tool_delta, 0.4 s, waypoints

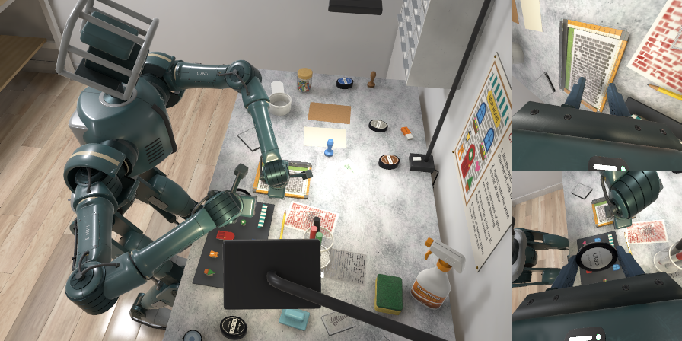R -59 876 712, 12 71 70, 98 1 -18, 69. L 60 1039 904, 10 84 54, -15 55 -82, 40. Base. Camera 1086, -1 73 68, 100 2 0

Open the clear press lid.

R500500500500500500493 L500474474521500500499 B500500500
